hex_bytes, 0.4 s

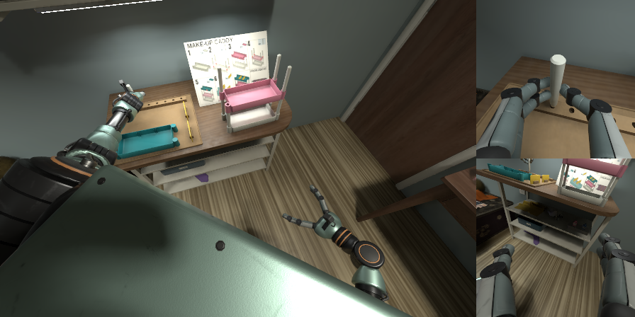R 234 641 191, -54 35 76, 74 -23 63, 126, tips 0 -75 146, 12 74 147, -12 74 147. L -523 577 718, -42 45 79, 88 0 47, 10, tips 0 13 145, 12 -13 146, -12 -14 146. Base. Camera 677, 0 86 52, 100 0 0

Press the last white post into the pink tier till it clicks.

80080080080080080000080080080080080080080080080085CAC659D6D17FC8A0FFF800800800800800800800800800800800800
